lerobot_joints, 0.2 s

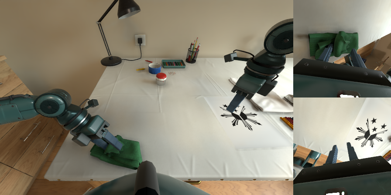R joints 104 68 -87 117 102 -100 11, 383 -291 884, 1 2 -100, 64 -77 0, 30. L joints 81 65 -89 134 105 -60 46, 292 115 785, -15 -55 -82, -23 -79 57, 58. Torso joints 221. Base. Head 0 41. Camera 113 0 1156, 75 0 -66, 0 -100 0
{"right_j1.pos": 103.8, "right_j2.pos": 67.9, "right_j3.pos": -87.2, "right_j4.pos": 117.5, "right_j5.pos": 102.0, "right_j6.pos": -100.3, "right_j7.pos": 11.1, "right_grip.pos": 27, "left_j1.pos": 80.8, "left_j2.pos": 65.4, "left_j3.pos": -89.0, "left_j4.pos": 134.0, "left_j5.pos": 105.0, "left_j6.pos": -60.1, "left_j7.pos": 46.0, "left_grip.pos": 53, "t1.pos": 220.7, "forward.pos": 0.0, "left.pos": 0.0, "turn_left.pos": 0.0, "pan.pos": 0.0, "tilt.pos": 41.3}

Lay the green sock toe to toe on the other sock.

{"right_j1.pos": 103.8, "right_j2.pos": 67.8, "right_j3.pos": -87.1, "right_j4.pos": 117.4, "right_j5.pos": 102.1, "right_j6.pos": -100.4, "right_j7.pos": 11.2, "right_grip.pos": 27, "left_j1.pos": 80.7, "left_j2.pos": 65.7, "left_j3.pos": -89.1, "left_j4.pos": 133.7, "left_j5.pos": 105.1, "left_j6.pos": -60.4, "left_j7.pos": 45.5, "left_grip.pos": 54, "t1.pos": 220.3, "forward.pos": 0.0, "left.pos": 0.1, "turn_left.pos": 0.0, "pan.pos": 0.0, "tilt.pos": 41.3}
